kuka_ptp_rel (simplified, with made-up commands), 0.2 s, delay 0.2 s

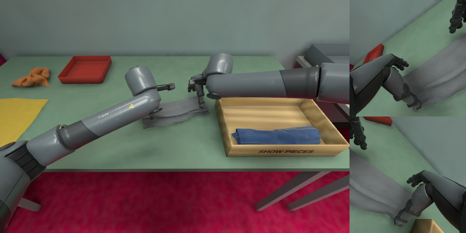R joints 85 56 -97 100 60 -44 63, 658 -94 62, -4 -1 -100, 96 28 -4, 96, tips 17 -11 122, 29 104 124, 6 105 125, -18 105 121. L joints 44 40 -51 109 26 -92 78, 601 106 61, -3 -2 -100, -96 -28 4, 96, tips 17 11 122, 29 -105 124, 6 -105 125, -18 -105 121. Torso joints 583. Base. Head 0 49. Camera 129 0 535, 66 0 -75, 0 -100 0

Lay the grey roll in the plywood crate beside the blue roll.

R: PTP_REL {A1 -0.28, A2 -0.36, A3 -0.01, A4 -0.31, A5 -1.29, A6 0.12, A7 0.66}
L: PTP_REL {A1 -0.08, A2 0.06, A3 -0.03, A4 -0.33, A5 -0.15, A6 0.61, A7 -0.22}
